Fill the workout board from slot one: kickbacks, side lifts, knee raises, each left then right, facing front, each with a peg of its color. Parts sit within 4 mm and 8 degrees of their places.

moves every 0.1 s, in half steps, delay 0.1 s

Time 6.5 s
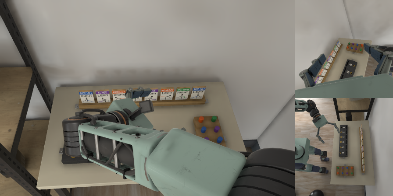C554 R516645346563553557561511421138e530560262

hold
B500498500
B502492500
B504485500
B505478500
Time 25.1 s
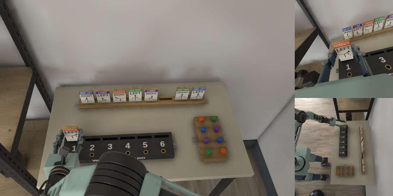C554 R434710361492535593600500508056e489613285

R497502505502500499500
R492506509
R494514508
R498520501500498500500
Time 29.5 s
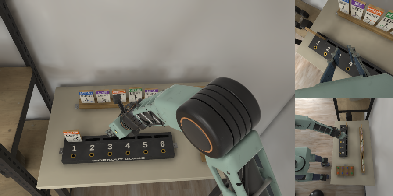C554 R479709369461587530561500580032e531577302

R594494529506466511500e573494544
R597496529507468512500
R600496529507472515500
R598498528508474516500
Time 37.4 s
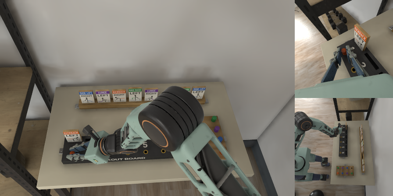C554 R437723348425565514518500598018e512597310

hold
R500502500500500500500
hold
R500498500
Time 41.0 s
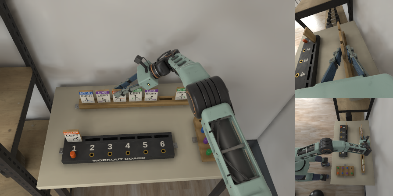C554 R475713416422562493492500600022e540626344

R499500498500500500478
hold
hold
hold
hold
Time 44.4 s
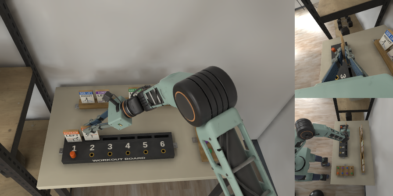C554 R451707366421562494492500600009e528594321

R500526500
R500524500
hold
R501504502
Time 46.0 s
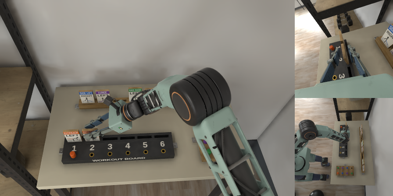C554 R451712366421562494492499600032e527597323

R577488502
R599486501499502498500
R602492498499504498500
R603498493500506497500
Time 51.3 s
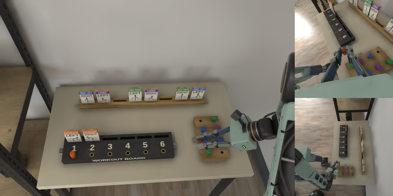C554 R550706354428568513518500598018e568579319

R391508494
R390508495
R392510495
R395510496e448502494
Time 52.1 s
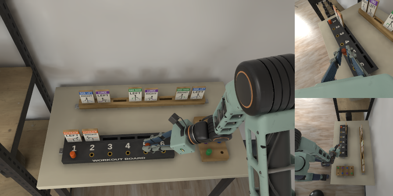C554 R501710352428568513518500598018e547579315

R394510497
R394508497
R391508497
R391510497
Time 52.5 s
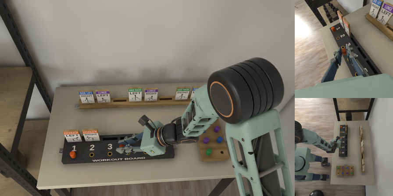C554 R478712351428568513518500598018e537582314

R398512496
R414518496
R433522498500500500500
R464516501
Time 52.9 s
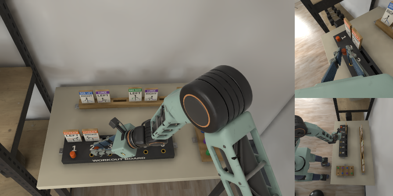C554 R456716350428568513518500598018e527588313

R490504500
hold
R501500502
hold
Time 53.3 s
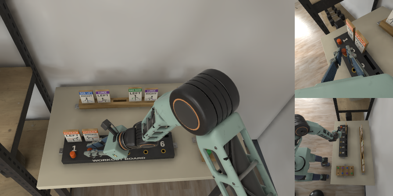C554 R454717350428568513518500598018e526588313

R501504502
R501506502501500502500
R501514502
R500522500
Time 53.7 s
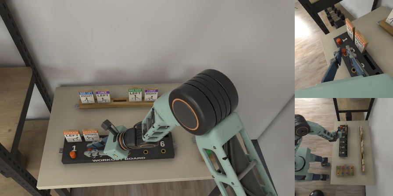C554 R454718350427568513518500598018e525590314

R500524500
R500520500
R500510500
hold
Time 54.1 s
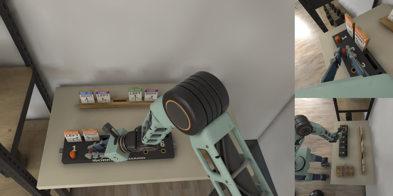C554 R454723350427567513518500598018e523593316

hold
R500500500500500500513
hold
hold
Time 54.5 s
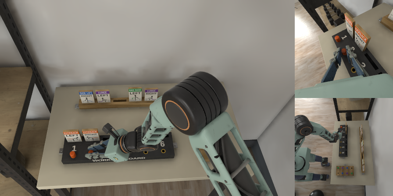C554 R454723350427567513518500598026e523593316

hold
hold
hold
R533478496
R566456495
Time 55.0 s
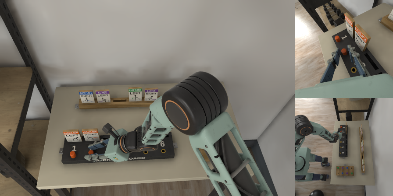C554 R456722350428568513518500598032e525591315

R584454516500498500500
R586470541498494501500
R588482559498494501500
R586484564500492503500
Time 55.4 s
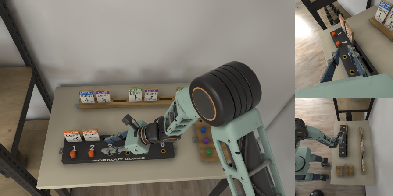C554 R475714357427567511515500599032e537585317

R583486563501492502500
R583488566500494500500e534510526
R585488565500494500500e532512526
R583488563501494502500e534516529
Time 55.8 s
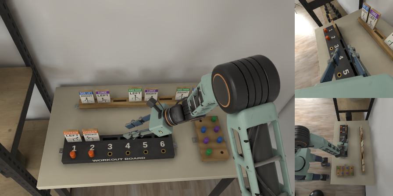C554 R494711371426567507510500600032e546587323

R586486566500494503500e535520530
R583486563498492501500
R583488563500494500500
R585488565501494502500
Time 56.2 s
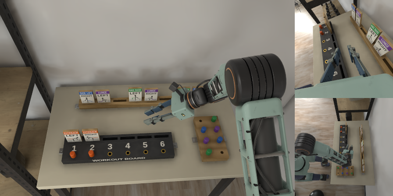C554 R513708385425566503504501600032e554592330

R582486565501494502500
R582486565501494502500
R585486565501494502500
R585488565501494502500
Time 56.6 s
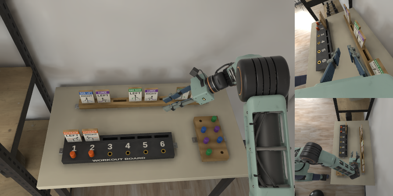C554 R532705399424565499499501600032e563600338

R583486563500494503500
R583486563500494503500
R587488568501494502500
R582492565501496502500
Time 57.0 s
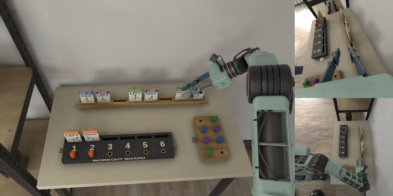C554 R551702413424564494493501600032e575615345

R569500555501498502500
R554508543
R528508524
R508502509
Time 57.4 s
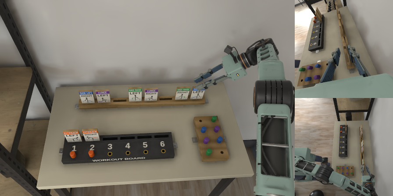C554 R563703422423564493492502600032e586631349

R497498503503500500500
hold
R498502501
R500520500
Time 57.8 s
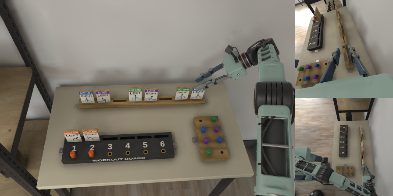C554 R562703423423564493492500600032e586631349

R500540500500500500490
R500544500
R500536500
R500520500
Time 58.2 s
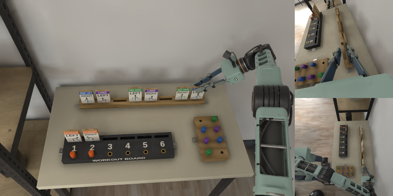C554 R562711422423564493491500600022e586637350

hold
hold
R500500500500500500478
R500500500
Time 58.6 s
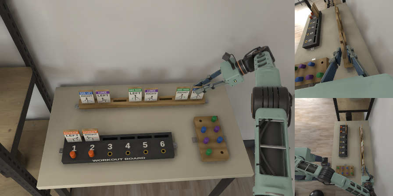C554 R562712422423564493492500600020e586637350

hold
hold
hold
hold
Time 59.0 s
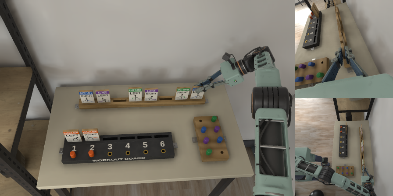C554 R562712422423564493492501600009e586637350

hold
hold
R500478500
R500456500
R500434497
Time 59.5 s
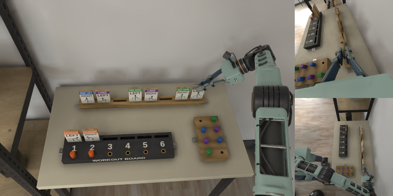C554 R562708422423564493492501600009e586634349

R498422488
R497430461
R491450435
R463474427
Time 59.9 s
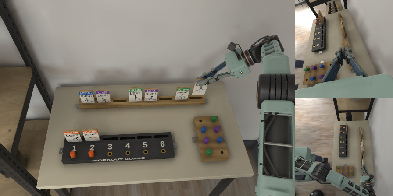C554 R561693415423564494492500600009e581615345

R433494431
R413504442
R409502453
R406502456
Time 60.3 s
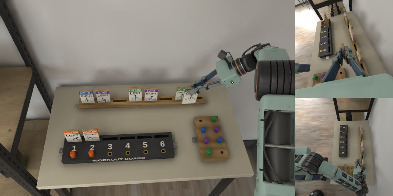C554 R545693402423564494492500600009e570600338

R405502457
R405502457
R405502457
R407502457e453474471
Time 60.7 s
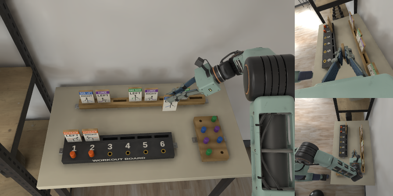C554 R523693392423564494492500600009e560592331

R407500457
R407500460
R406502458
R407502457
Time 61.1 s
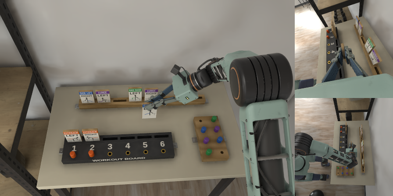C554 R503694383423564494492500600009e551587325

R405500457
R409502459
R409506459
R413520460
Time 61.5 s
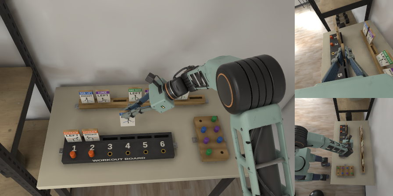C554 R482694374423564494492500600009e544584319

R421534464
R444548473e465524511
R470552486
R489536493
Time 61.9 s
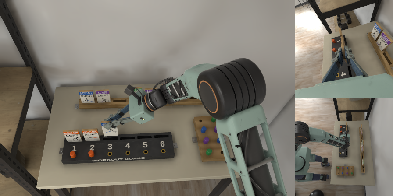C554 R469704368423564494492500600009e537588321

hold
hold
hold
R500504500
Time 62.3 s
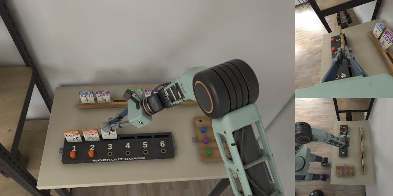C554 R469705368423564494492500600009e536589322

R500508500
R500518500
R501526502
R501528502
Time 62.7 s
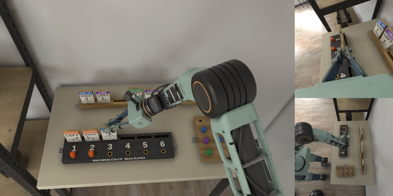C554 R469709368423564494492500600009e536592324

R500522500
R500514500
hold
hold
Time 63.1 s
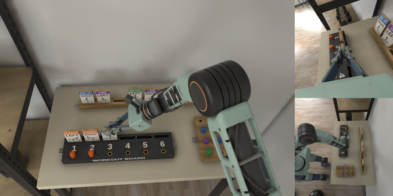C554 R469712368423564494492500600009e535594325

R500500500500500500523
hold
hold
hold
hold
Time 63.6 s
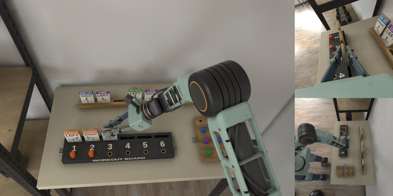C554 R469712368423564494492500600032e535594325

hold
hold
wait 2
R538494502
R578488506
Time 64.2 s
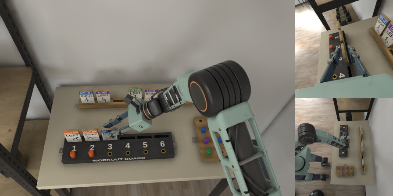C554 R472712368423564494492500600032e537593325

R600488511500504500500
R603494511499506498500
R603498511500508497500
R605502511500510497500
